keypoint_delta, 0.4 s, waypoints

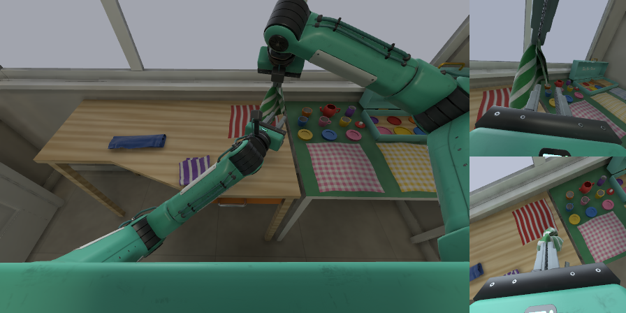R 130 313 527, 14 86 49, 96 -1 -26, 3. L 139 406 471, 53 9 84, 85 0 -53, 28. Base. Head 0 52. Camera 1394, 0 79 61, 100 0 0

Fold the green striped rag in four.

R500500500495500501504500499 L507499512497500502505500497 B500500500
